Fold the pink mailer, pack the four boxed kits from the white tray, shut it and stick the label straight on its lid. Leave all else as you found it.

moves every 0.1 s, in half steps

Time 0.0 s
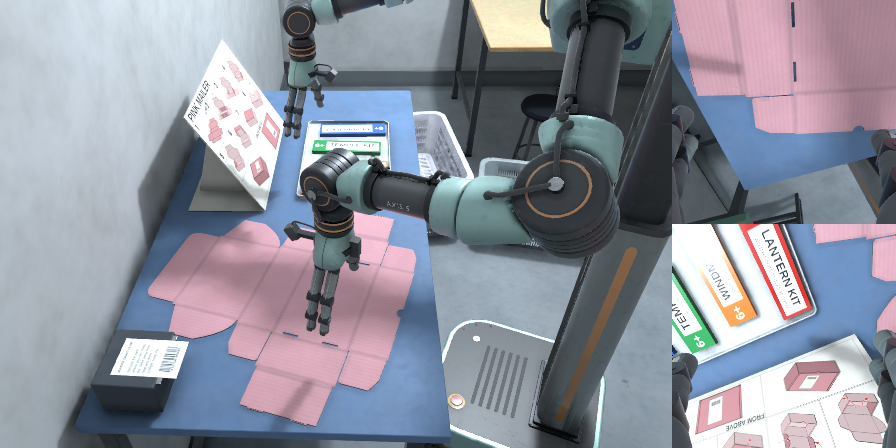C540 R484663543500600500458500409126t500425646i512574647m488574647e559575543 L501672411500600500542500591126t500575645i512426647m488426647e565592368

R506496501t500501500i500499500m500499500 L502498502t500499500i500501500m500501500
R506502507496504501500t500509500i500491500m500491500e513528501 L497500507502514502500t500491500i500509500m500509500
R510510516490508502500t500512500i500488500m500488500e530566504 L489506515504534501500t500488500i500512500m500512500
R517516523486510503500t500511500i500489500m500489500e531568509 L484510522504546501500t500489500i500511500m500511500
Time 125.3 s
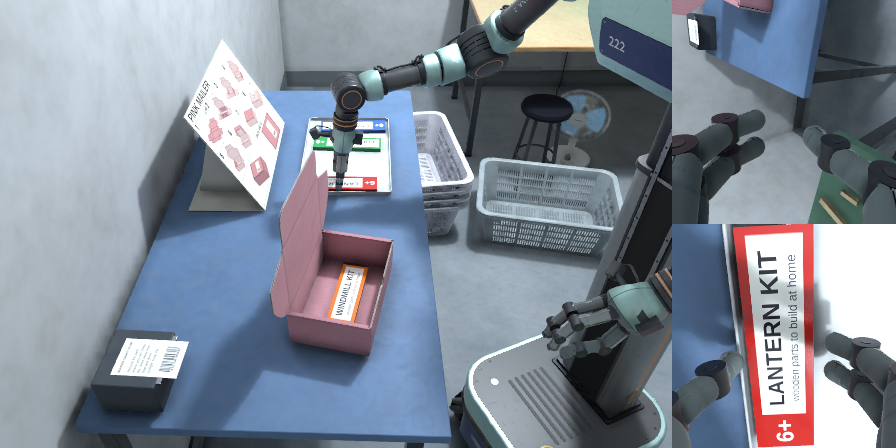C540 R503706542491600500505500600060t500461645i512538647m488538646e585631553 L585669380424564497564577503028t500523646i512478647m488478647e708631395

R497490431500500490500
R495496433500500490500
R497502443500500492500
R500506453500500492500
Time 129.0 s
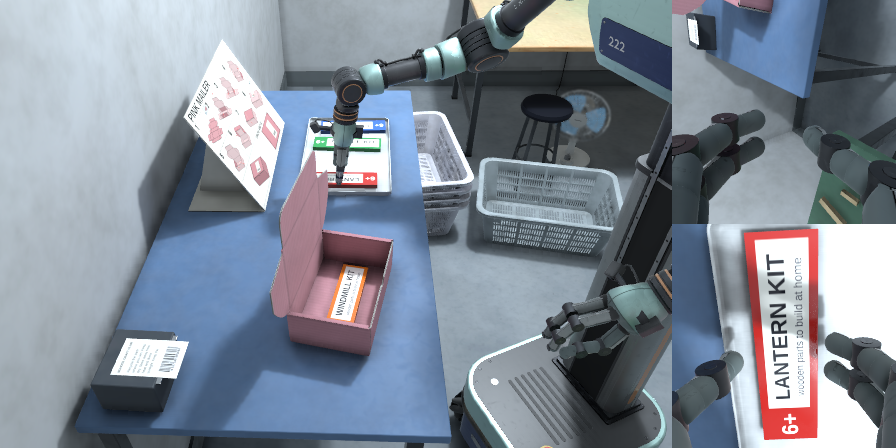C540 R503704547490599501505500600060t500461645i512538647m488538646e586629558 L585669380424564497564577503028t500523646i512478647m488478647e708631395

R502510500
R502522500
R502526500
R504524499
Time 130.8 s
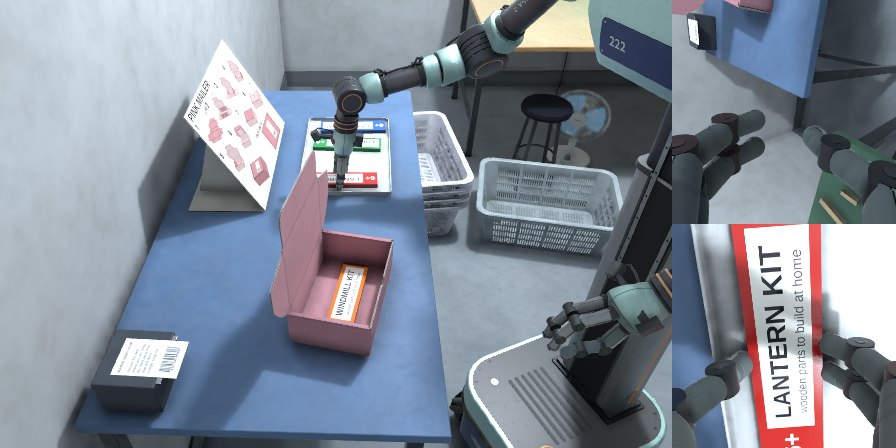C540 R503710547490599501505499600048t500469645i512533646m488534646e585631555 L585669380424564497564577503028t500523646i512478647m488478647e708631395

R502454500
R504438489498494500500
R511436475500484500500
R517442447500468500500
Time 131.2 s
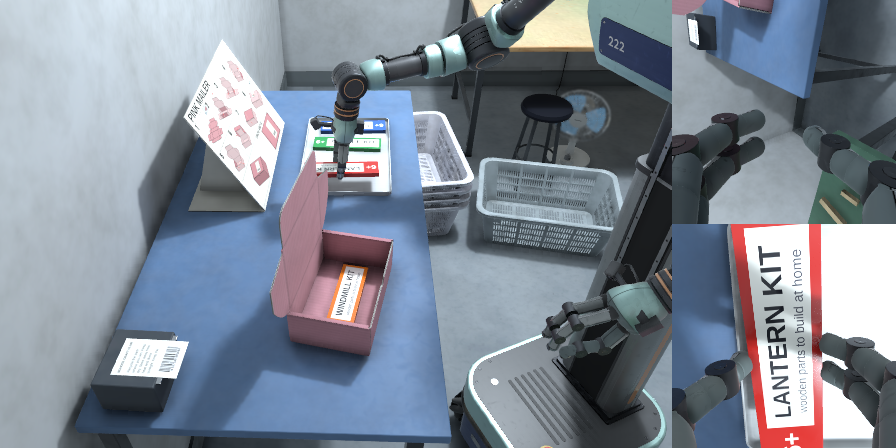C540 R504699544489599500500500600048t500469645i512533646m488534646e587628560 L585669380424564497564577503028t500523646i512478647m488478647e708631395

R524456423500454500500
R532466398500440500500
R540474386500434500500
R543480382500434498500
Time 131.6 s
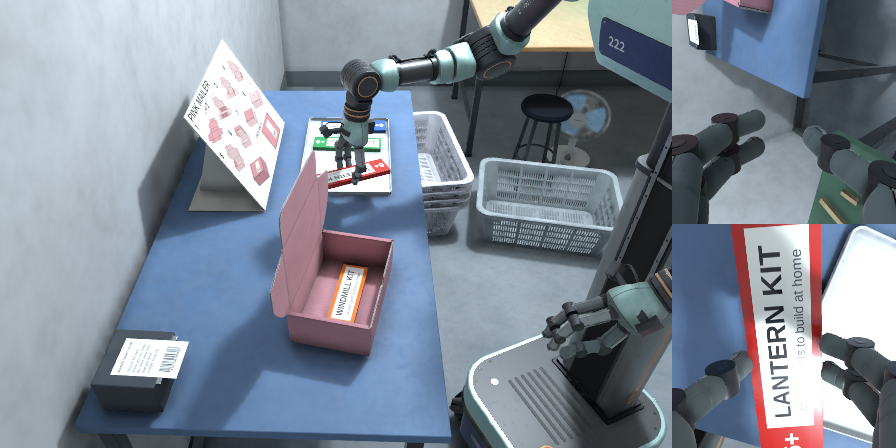C540 R510691523490599496459499591048t500469645i512533646m488534646e591633554 L585669380424564497564577503028t500523646i512478647m488478647e708631395

R545482383500438498500
R541482380500438500500
R532482380500440500500
R523482376500442498500
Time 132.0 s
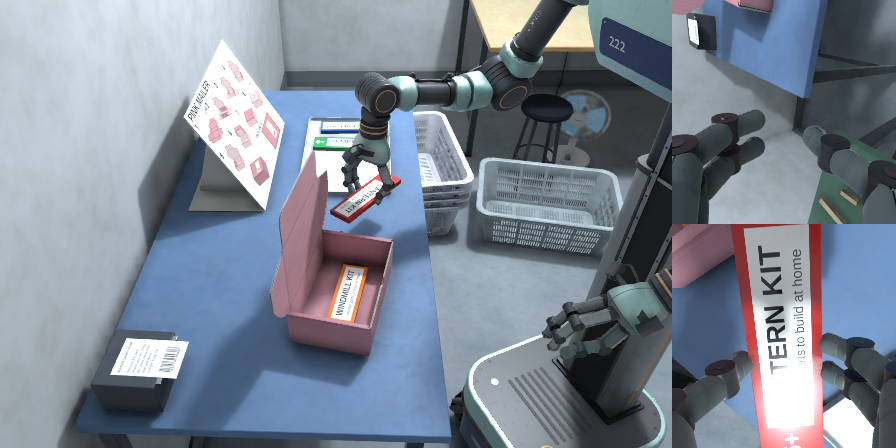C540 R519688497493599492422499562048t500469645i512533646m488534646e595642533 L585669380424564497564577503028t500523646i512478647m488478647e708631395

R513480376500444498500
R500484375500450500500
R487490378500462500500
R468494386500476500500
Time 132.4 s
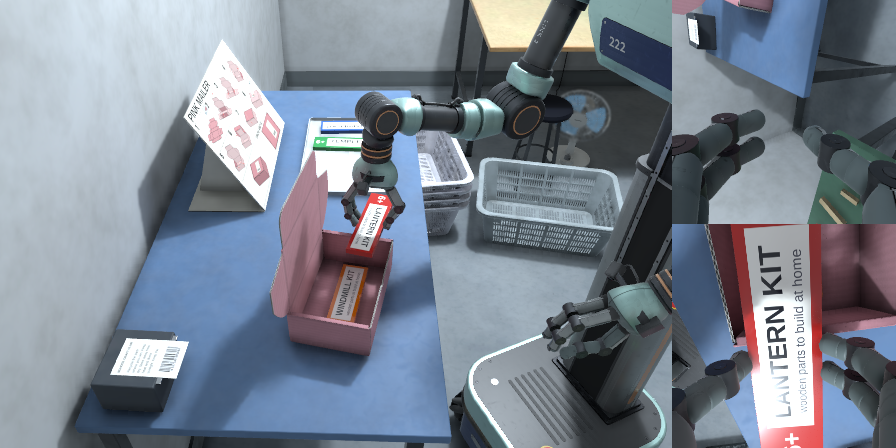C540 R519685470497600491405500531048t500469645i512533646m488534646e593642506 L585669380424564497564577503028t500523646i512478647m488478647e708631395

R452498390498488500500
R445500392498494500500
R444502400
R464500439
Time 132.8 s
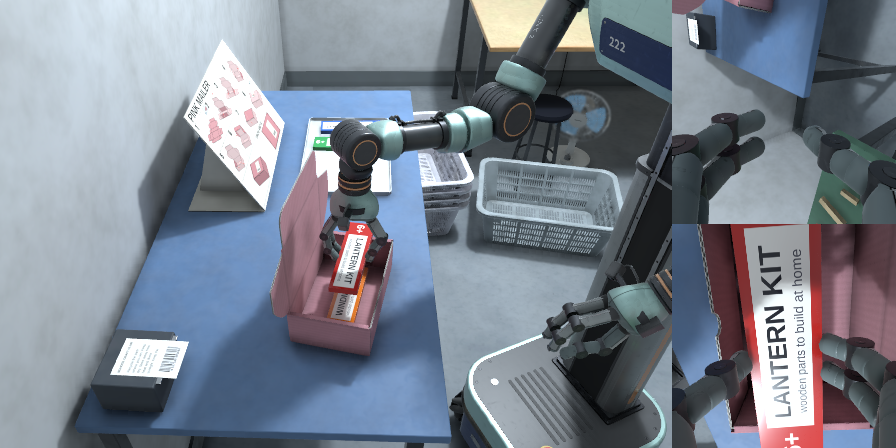C540 R507685446498600490403501524048t500469645i512533646m488534646e580631488 L585669380424564497564577503028t500523646i512478647m488478647e708631395

R487498478
hold
hold
hold
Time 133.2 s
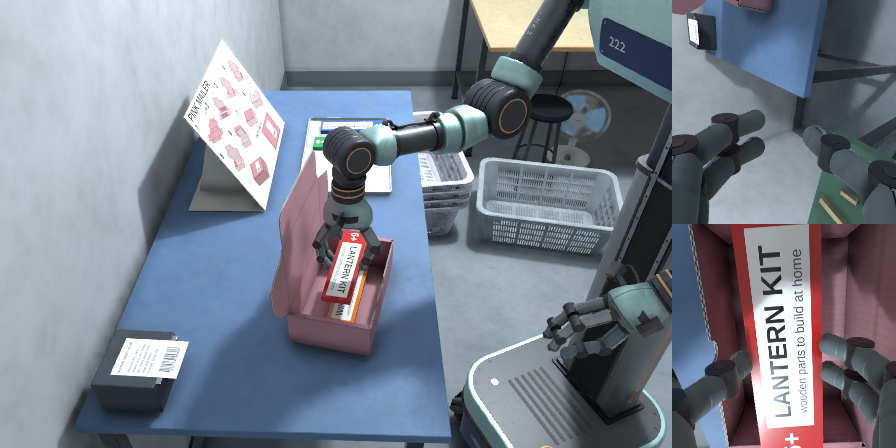C540 R506685443498599490403500525048t500469645i512533646m488534646e578629486 L585669380423564497564577503028t500523646i512478647m488478647e709630395

hold
R498500502
R499500504
hold
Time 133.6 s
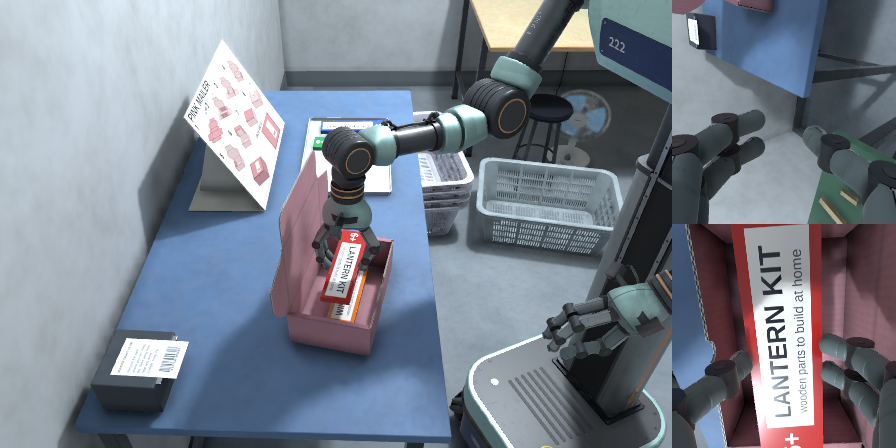C540 R505686444498599490403500525048t500469645i512533646m488534646e577629487 L585669380424564497564577503028t500523646i512478647m488478647e708631395

hold
hold
hold
R500538502
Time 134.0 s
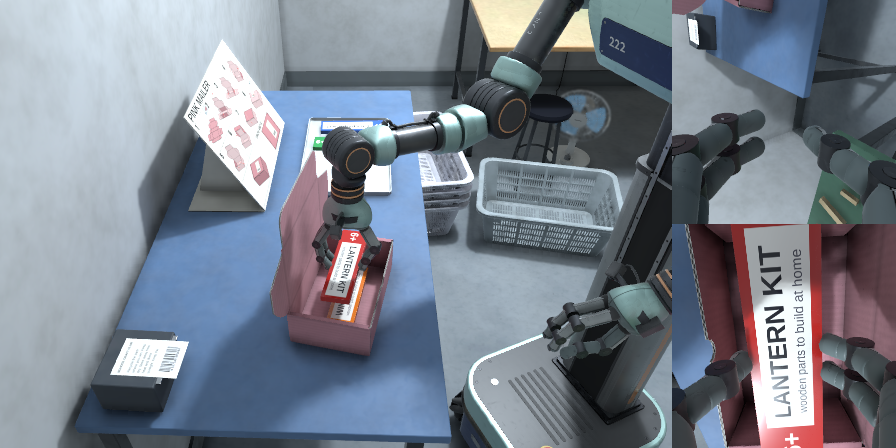C540 R505686444497599490403500525048t500469645i512533646m488534646e578629487 L585669380423564497564577503028t500523646i512478647m488478647e708631395

R500574502
R501580504
R500566502
R500552502
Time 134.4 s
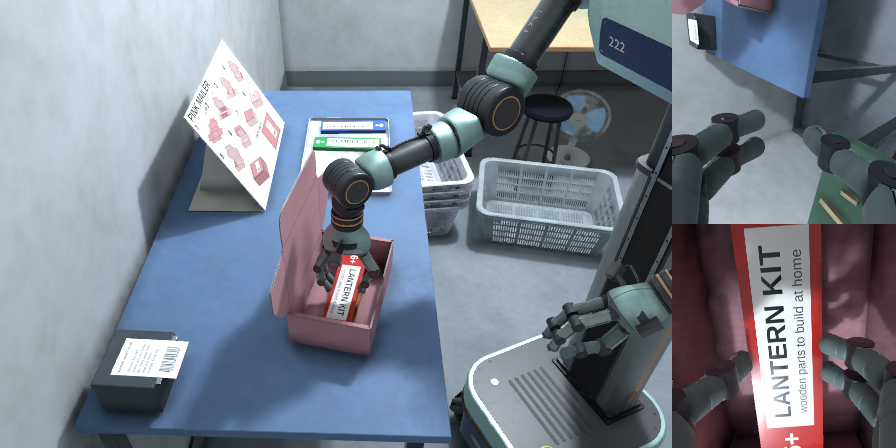C540 R505703444498599490403501525048t500469645i512533646m488534646e575628487 L585669380424564497564577503028t500523646i512478647m488478647e708631395

R500536502
R503520503
hold
hold
hold
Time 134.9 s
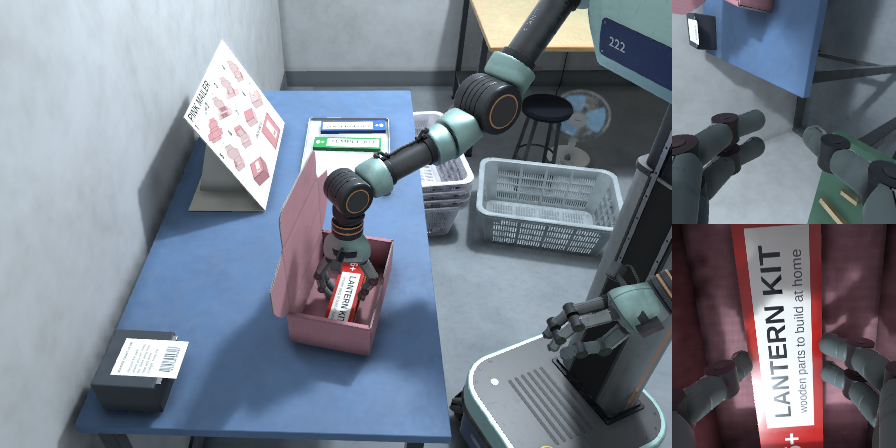C540 R505707444497599490403500525048t500469645i512533646m488534646e574627487 L585669380424564497564577503028t500523646i512478647m488478647e708631395

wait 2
R502498500
hold
R502496502
hold
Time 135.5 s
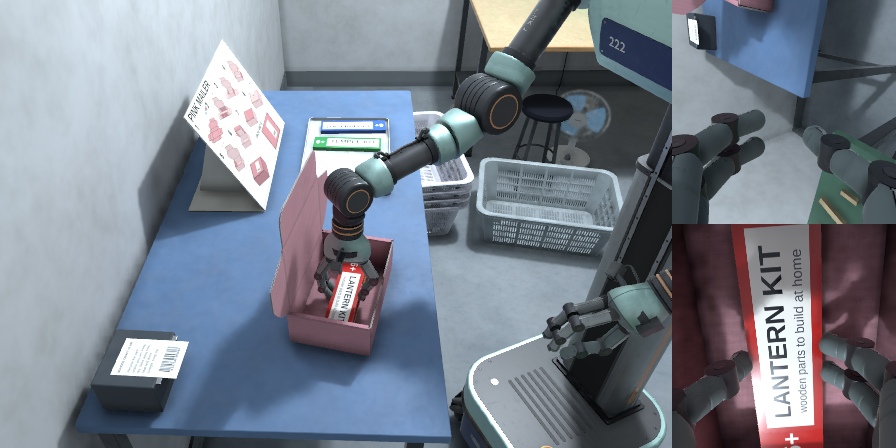C540 R505707444497599490403500525048t500469645i512533646m488534646e574627487 L585669380424564497564577503028t500523646i512478647m488478647e708631395

R502498502
Rt500522493i500479495m500480495
Rt500508498i500493499m500493499
Rt500499500i500501500m500501500
Rt500498500i500502500m500502500
Rt500498500i500503500m500503500
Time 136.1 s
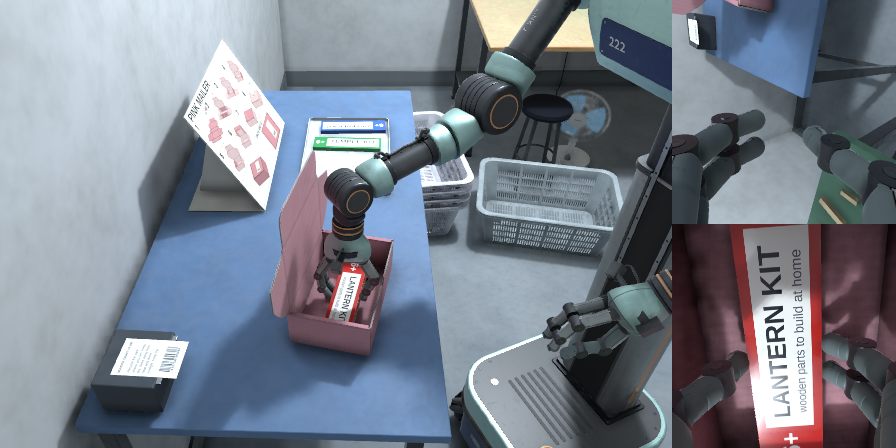C540 R505707444497599490403500525053t500465645i512535646m488536646e574627487 L585669380423564497564577503028t500523646i512478647m488478647e708631395

Rt500497500i500504500m500504500
Rt500492500i500507500m500507500
Ri500504500m500504500
hold
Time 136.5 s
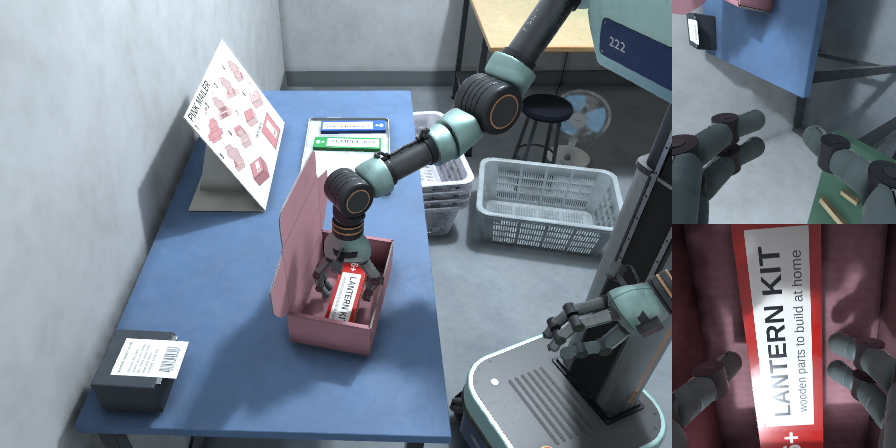C540 R505707444497599490403500525065t500459645i512541646m488541646e574627487 L585669380423564497564577503028t500523646i512478647m488478647e708631395

hold
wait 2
R502492502t500500501
R502462502
R500428502
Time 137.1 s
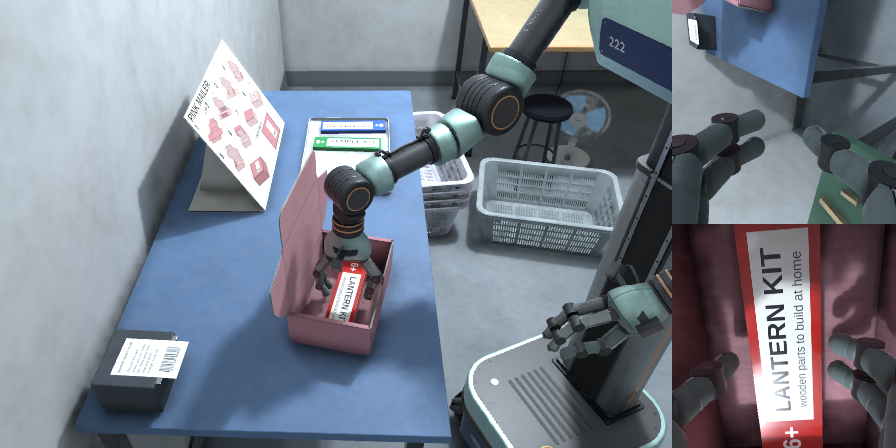C540 R505704444498599490403500525066t500457645i512541646m488541646e575628488 L585669380424564497564577503028t500523646i512478647m488478647e708631395

R500402502
R506398509
R529432545
R550470587
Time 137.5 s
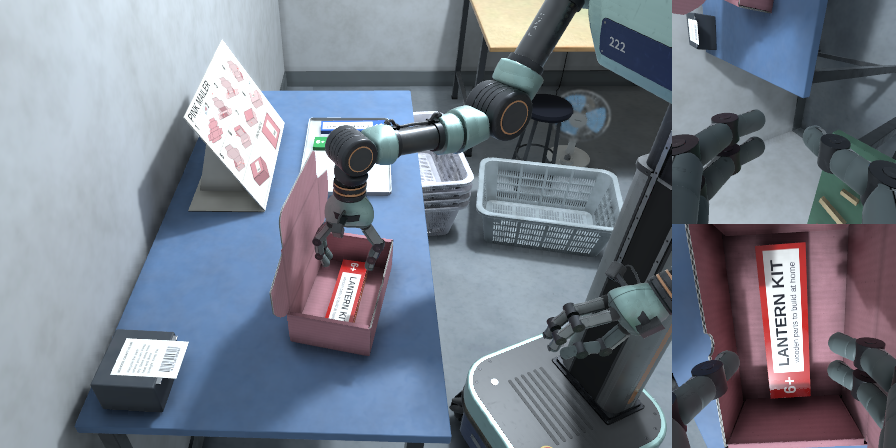C540 R507685448497599489403500525066t500458646i512541646m488541646e581632489 L585669380423564497564577503028t500523646i512478647m488478647e708631395

R562494613500502500500
R561498626500506500500
R550502632502514498500
R534504632502524498500
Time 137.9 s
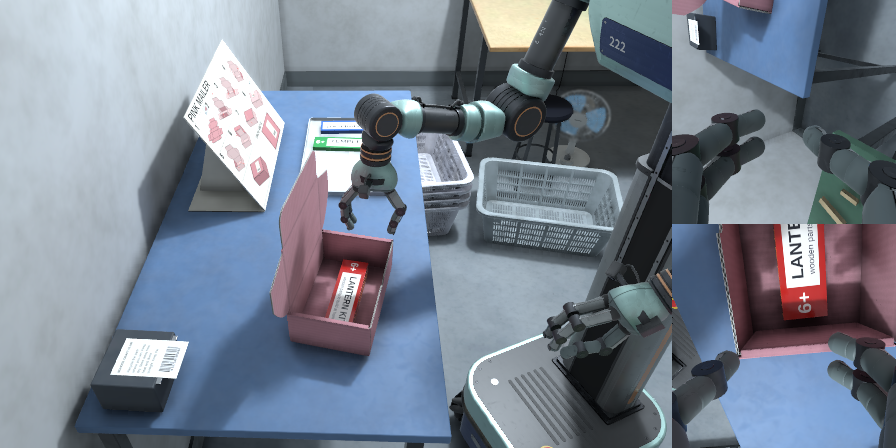C540 R520684473496599490405499530066t500458646i512541646m488541646e594643509 L585669380423564497564577503028t500523646i512478647m488478647e708630395

R519508637500532498500
R507512638500538500500
R501512641500540500500
R501512641500542500500
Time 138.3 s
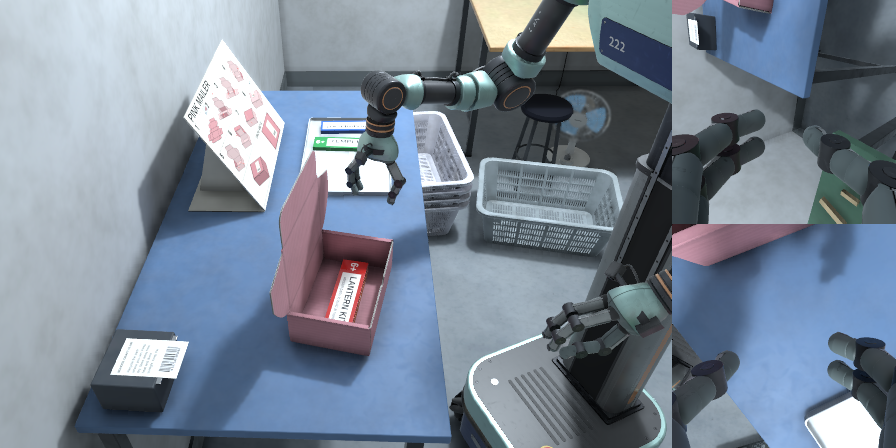C540 R522687503494599491416499554066t500458646i512541646m488541646e597641541 L585669380424564497564577503028t500523646i512478647m488478647e708631394

R495510641500544500500
R488510638500544500500
R480508636500544500500
R471508636500546500500
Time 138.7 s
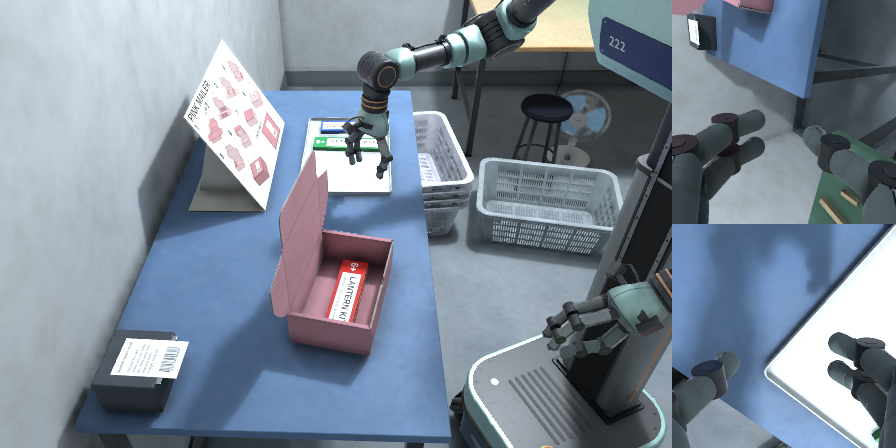C540 R519690533492599494439500579066t500458646i512541646m488541646e596624570 L585669380423564497564577503028t500523646i512478647m488478647e708631395

R466508633500548500500
R468510632500548500500
R473510633500550500500
R478512638500552502500
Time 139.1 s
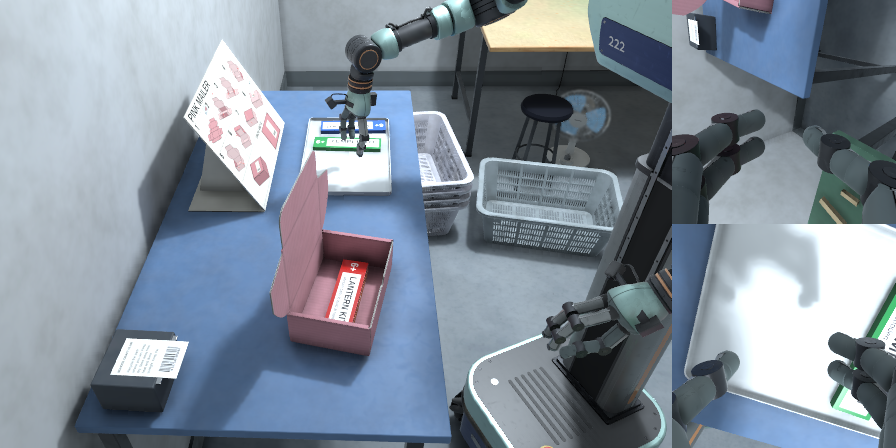C540 R512692563491599497471501596066t500458646i512541646m488541646e592611580 L585669380424564497564577503028t500523646i512478647m488478647e708631395

R484512637502554502500
R486512638502556500500
R493508594500538500500
R498502537502514502500
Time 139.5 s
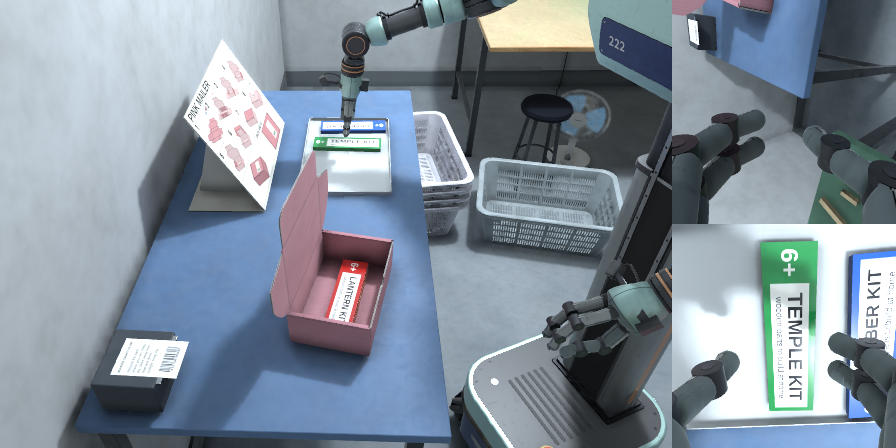C540 R508695590490600500508501600066t500458646i512541646m488541646e588607581 L585669380424564497564577503028t500523646i512478647m488478647e708631395

R501498504502502502500
hold
R503498495
R502518498
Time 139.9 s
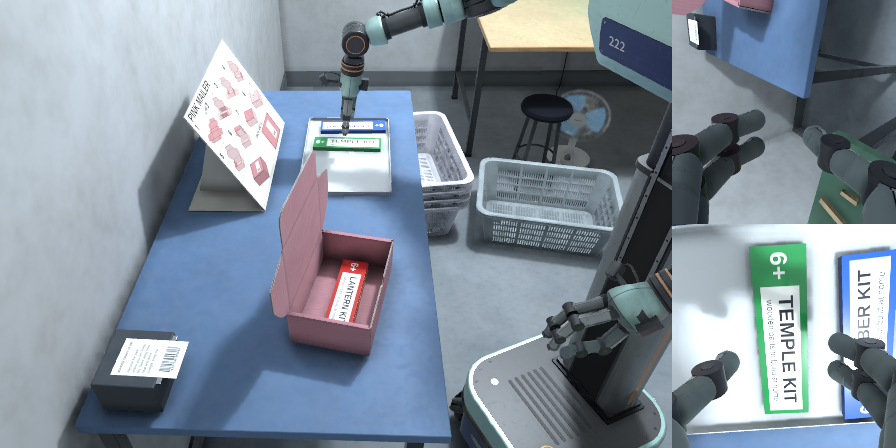C540 R508695590489599501509500600066t500458646i512541646m488541646e588608581 L585669380424564497564577503028t500523646i512478647m488478647e708631395

R502546498
R501556496500502500500
R501550496
R502540498
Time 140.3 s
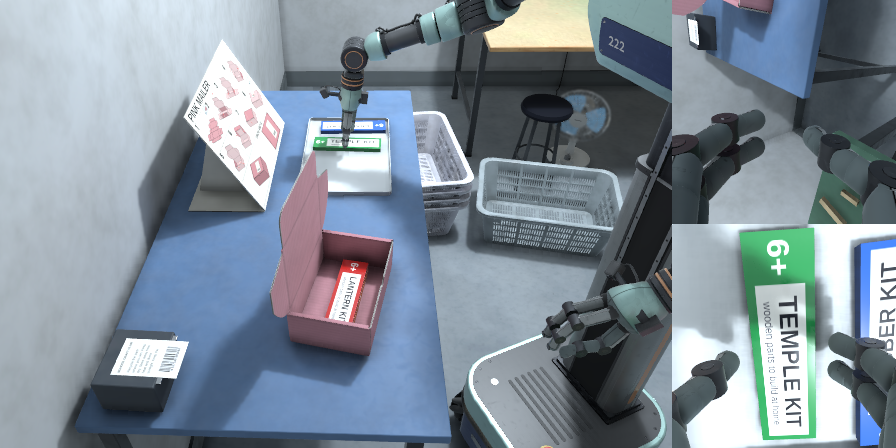C540 R508706590490599500510501600066t500458646i512541646m488541646e585615573 L585669380424564497564577503028t500523646i512478647m488478647e708631395

R502530498
R502518500
R502506500
hold
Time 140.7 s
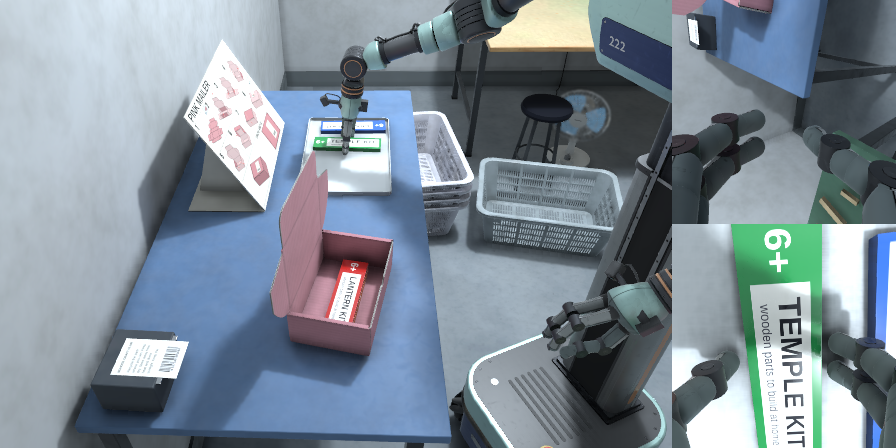C540 R508710590490599501510500600066t500458646i512541646m488541646e583618570 L585669380423564497564577503028t500523646i512478647m488478647e708631395

hold
R502502500500500500500t500502500i500498500m500498501
Rt500510500i500490500m500490501
Rt500512500i500488500m500488501
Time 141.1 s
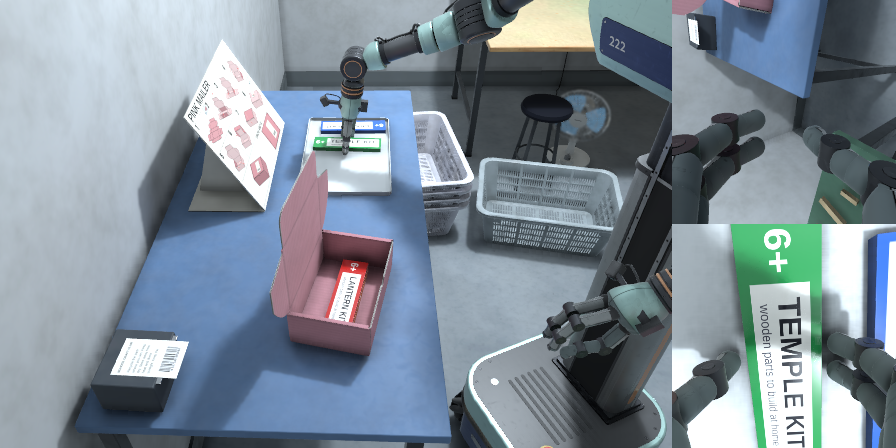C540 R508710590490599502510499600062t500460646i512538646m488540646e583618570 L585669380423564497564577503028t500523646i512478647m488478647e708631395

Rt500512499i500489500m500488500
Rt500502499i500499500m500497500
Rt500513497i500489498m500493499
Rt500525492i500480495m500484496
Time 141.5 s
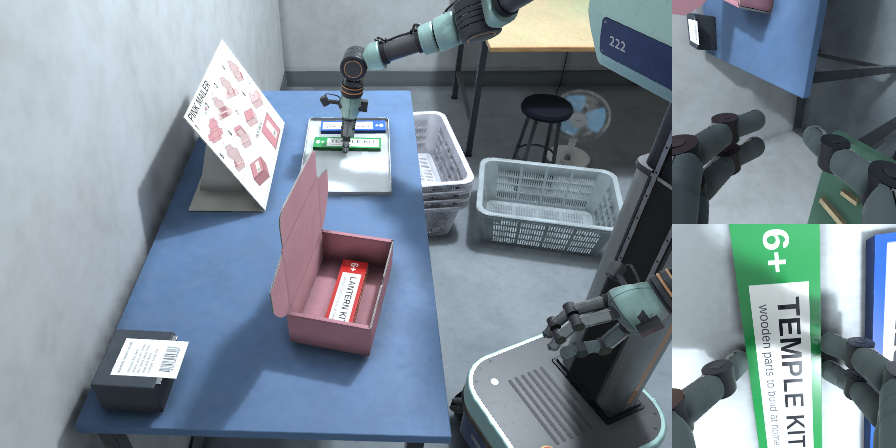C540 R508710590490599502510499600051t500466645i512534647m488535646e583618570 L585669380423564497564577503028t500523646i512478647m488478647e708631395

Rt500532489i500474493m500477495
Rt500529489i500474492
Rt500530489i500472492m500476494
R502500498
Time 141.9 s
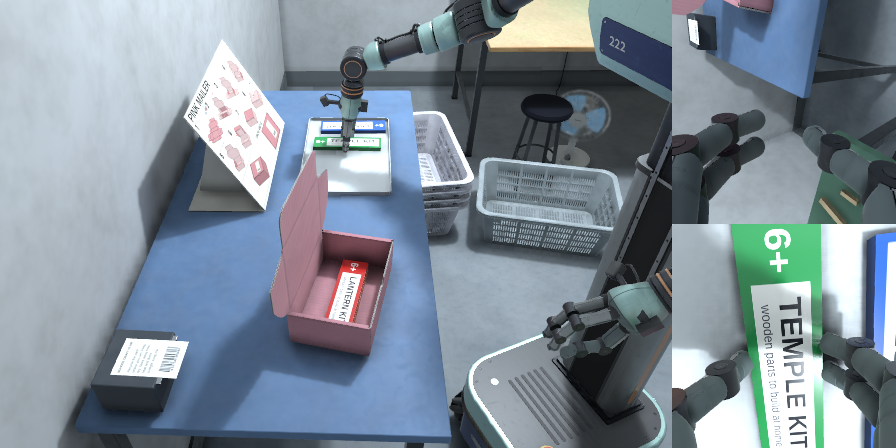C540 R508710590490599502510499600048t500469645i512533646m488534646e583618570 L585669380423564497564577503028t500523646i512478647m488478647e708631395

R502482498
R502456498
R504436491500496500500
R506432472500488500500
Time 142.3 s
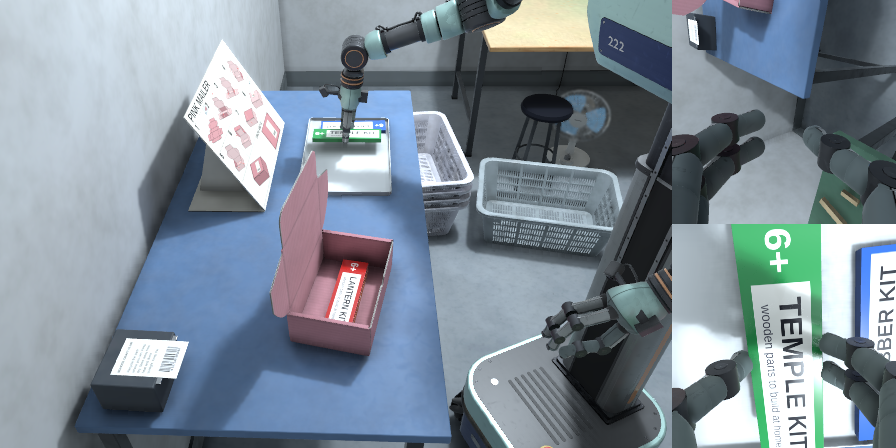C540 R508701588490599502507499600048t500469645i512533647m488534646e587614576 L585669380424564497564577503028t500523646i512478647m488478647e708631395

R509442441498476500500
R512456409498464500500
R517470383500456500500
R520478370500450500500
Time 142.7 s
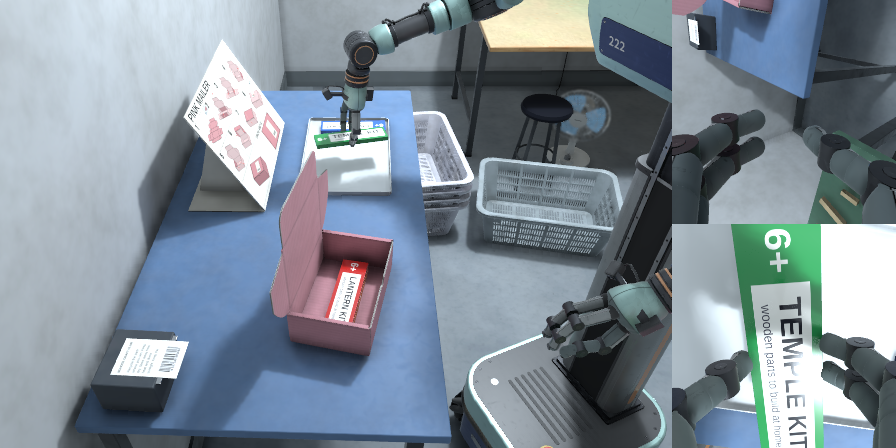C540 R511693567489599499479499598048t500469645i512533647m488534646e591609581 L585669380424564497564577503028t500523646i512478647m488478647e708631395

R525482367498448498500
R532484361498448498500
R535486365500450500500
R535488367500452500500
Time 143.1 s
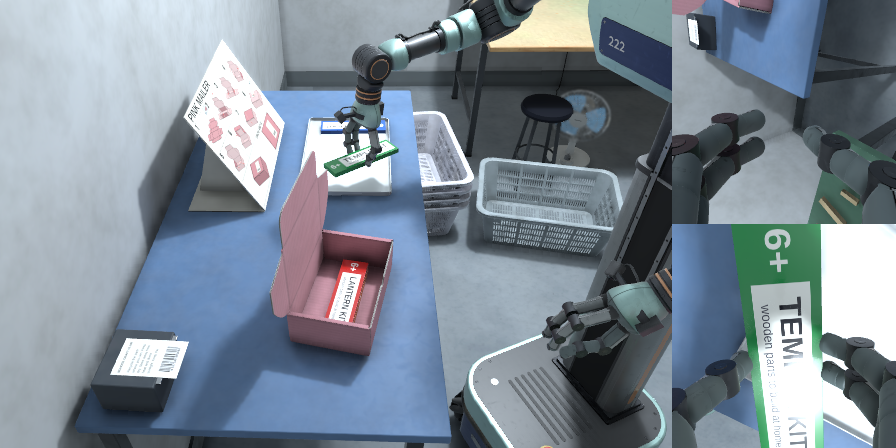C540 R518690539491599495444499583048t500469645i512533647m488534646e595619575 L585669380424564497564577503028t500523646i512478647m488478647e708631395

R531486364498454500500
R524486361500456500500
R515486365500458498500
R507486359500456498500
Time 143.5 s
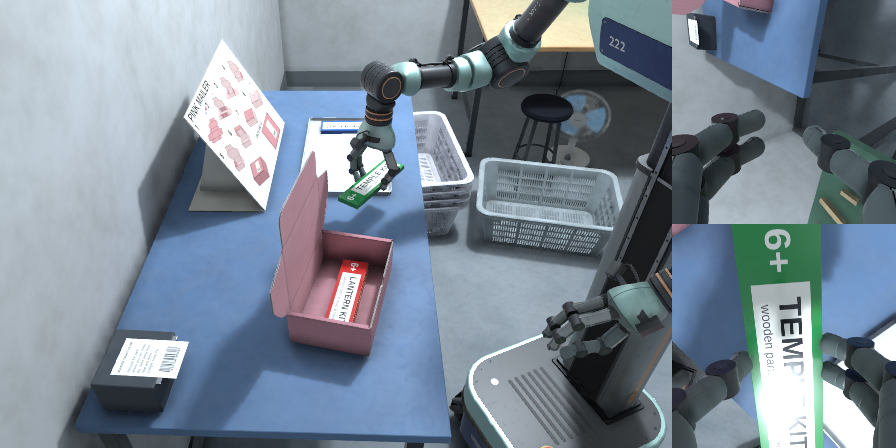C540 R522687509494599492420500560048t500469645i512533647m488534646e597636552 L585669380424564497564577503028t500523646i512478647m488478647e708631395

R503486360500456500500
R501486360500458500500
R494488366500464500500
R486490366500468500500
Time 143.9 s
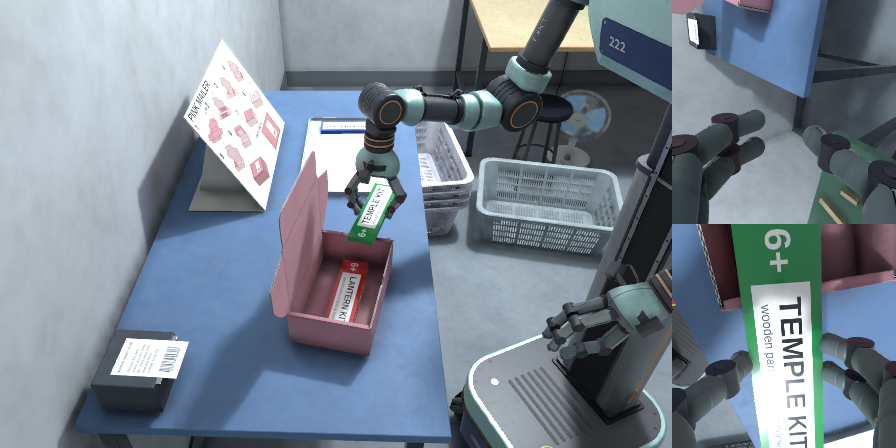C540 R521685479496599490406500534048t500469645i512533647m488534646e595644518 L585669380424564497564577503028t500523646i512478647m488478647e708631395

R469494372500476500500
R454498377500486500500
R443502386
R438502389
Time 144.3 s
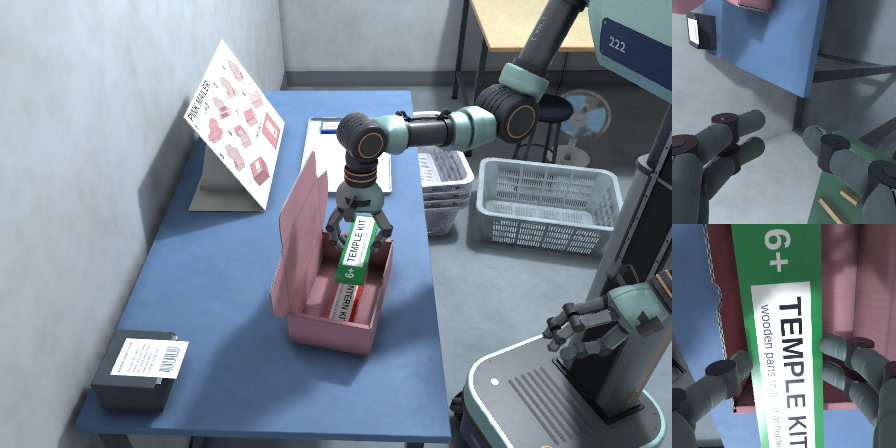C540 R510685452498600491403501525048t500469645i512533647m488534646e585636493 L585669380424564497564577503028t500523646i512478647m488478647e708631395

R453500418498500502500
R479498462
hold
R503498505
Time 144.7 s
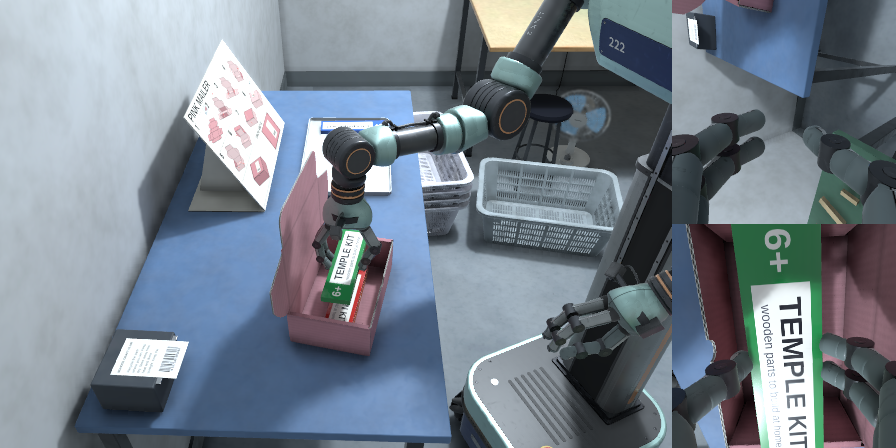C540 R506685444497599490403500525048t500469645i512533647m488534646e578629486 L585669380423564497564577503028t500523646i512478647m488478647e709630395

hold
R498518502
R498550502i500471491
R500566502
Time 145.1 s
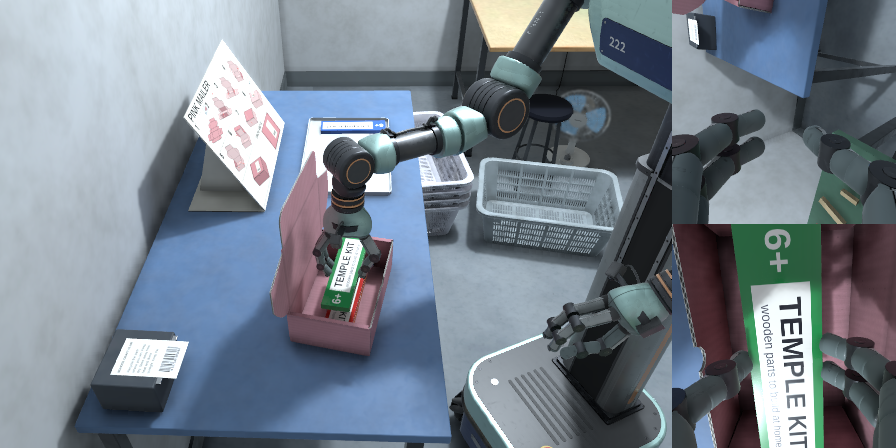C540 R505693444497599490403500525048t500469645i512533646m488534646e577629487 L585669380424564497564577503028t500523646i512478647m488478647e708631395

R501562504
R502550502
R502540502
R502524502
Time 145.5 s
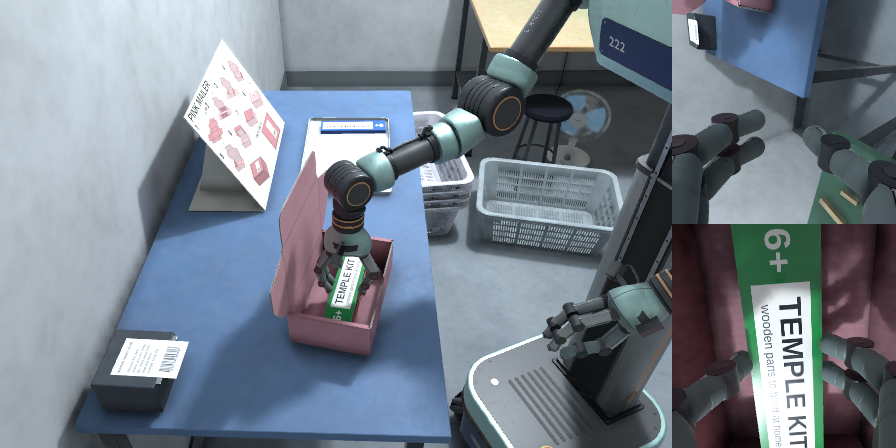C540 R505704444497599490403500525048t500469645i512533646m488534646e575628487 L585669380423564497564577503028t500523646i512478647m488478647e708631395

hold
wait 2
Rt500515496i500485497m500488498
Rt500499500i500499500m500499500
Rt500499500i500501500m500501500
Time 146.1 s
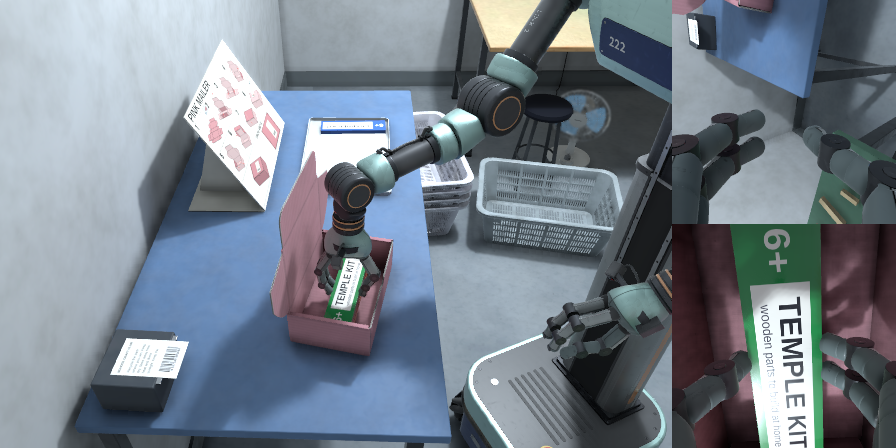C540 R505704444497599490403500525050t500467645i512534647m488534646e575628487 L585669380424564497564577503028t500523646i512478647m488478647e708631395

Rt500498500i500503500m500503500
Rt500498500i500504500m500504500
hold
Rt500498500
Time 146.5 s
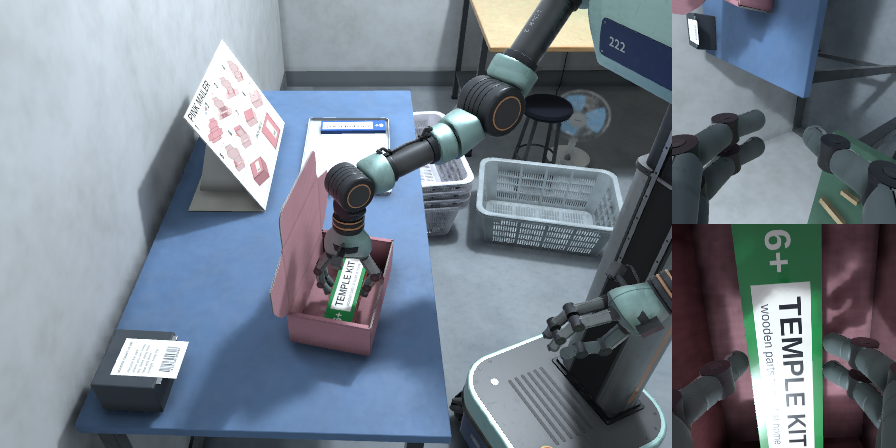C540 R505704444497599490403500525057t500464645i512538647m488538646e575628487 L585669380423564497564577503028t500523646i512478647m488478647e708631395

Rt500497500m500500501
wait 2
R500482502
R500452502
R502424502
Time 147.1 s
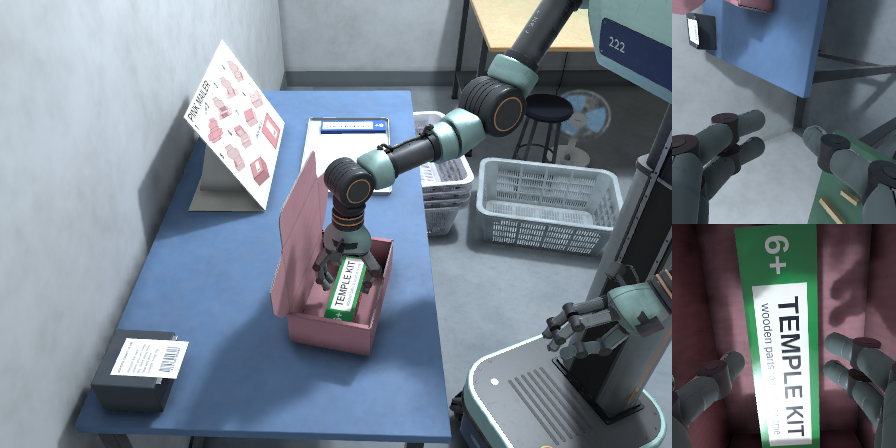C540 R505700444497599490403500525059t500462645i512538647m488538647e576629488 L585669380424564497564577503028t500523646i512478647m488478647e708631395

R502410502
R514424524
R536460561496500501500
R554490594494500499500
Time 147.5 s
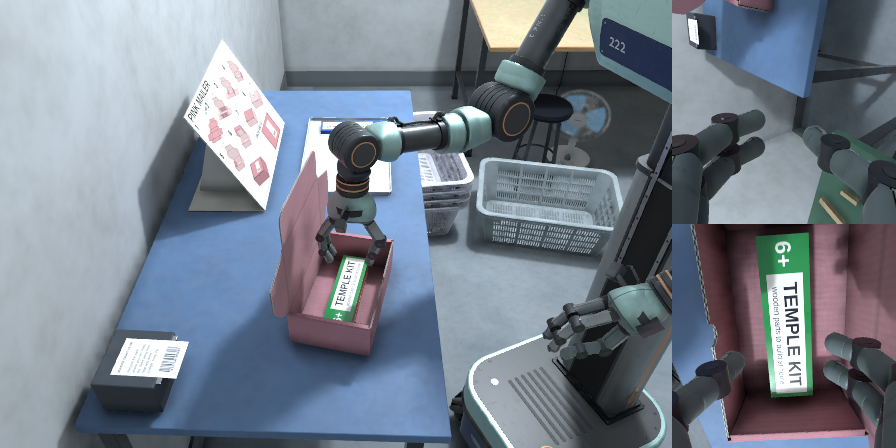C540 R509685449496599489403499525059t500462645i512538647m488538647e583634491 L585669380424564497564577503028t500523646i512478647m488478647e708631395

R559498614494502499500
R558498628494508501500
R549502636496514501500
R534506640498522498500
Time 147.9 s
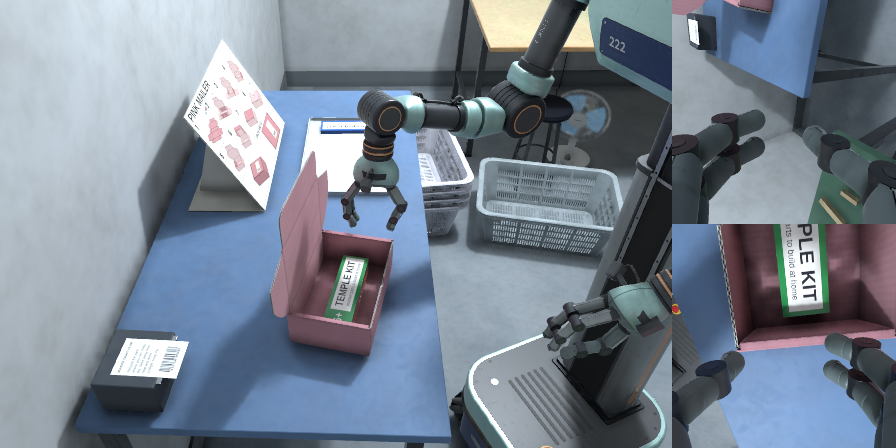C540 R520685476494599485405499530059t500462645i512538647m488538647e596644514 L585669380423564497564577503028t500523646i512478647m488478647e708631394

R518508644500528498500
R511510647500532500500
R508510646500536500500
R508510644500536500500
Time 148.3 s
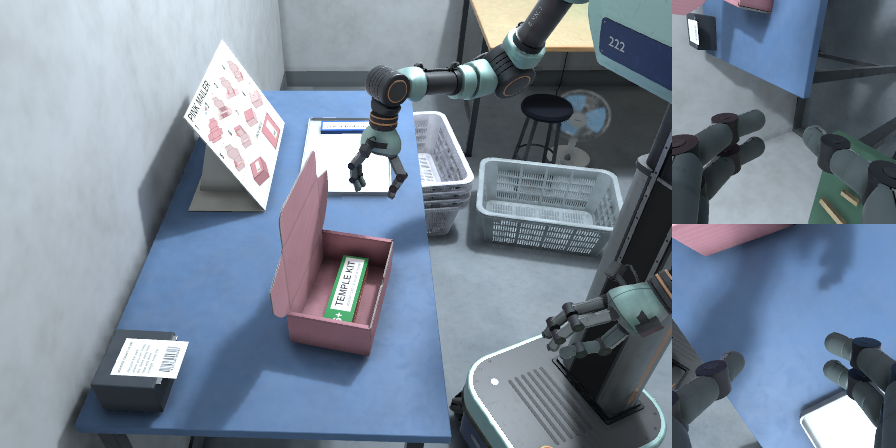C540 R523687507491599486415500552059t500462645i512538647m488538647e599637551 L585669380424564497564577503028t500523646i512478647m488478647e708631394

R504508643500536500500
R500508644500536500500
R489508642500536500500
R481508642500538500500
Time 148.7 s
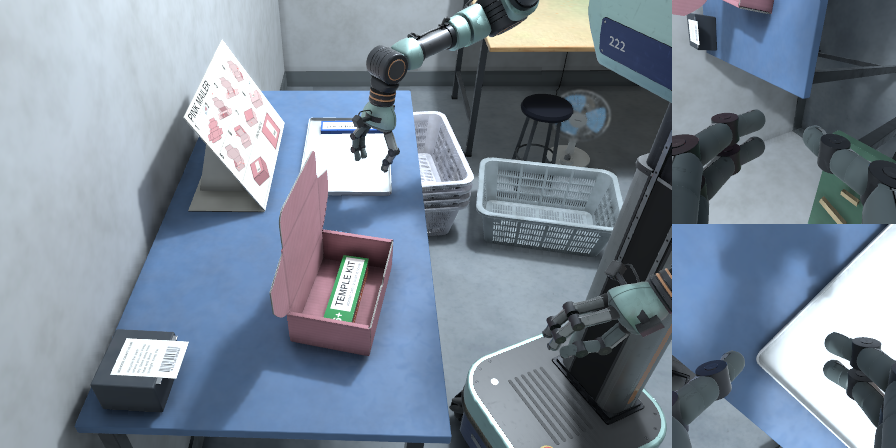C540 R523689538488599489432500573059t500462645i512538647m488538647e598613580 L585669380423564497564577503028t500523646i512478647m488478647e708631395

R475506641500540500500
R470506640500540500500
R474508637500540502500
R478508640500542502500
